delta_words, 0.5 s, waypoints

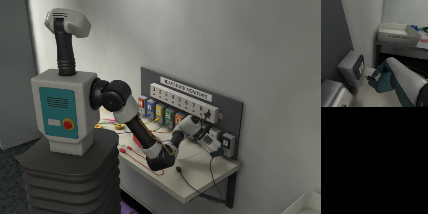R 305 913 1491, 44 84 32, 59 0 -81, 0, tips 18 36 124, 16 56 125, 6 45 63, -10 43 56, -22 42 51. Base. Camera 1829, 0 41 91, 100 -1 0

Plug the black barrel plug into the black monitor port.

R right 2 up 2 away 3 ccw 5t501530486i507469483m500500500r500500500l501499501
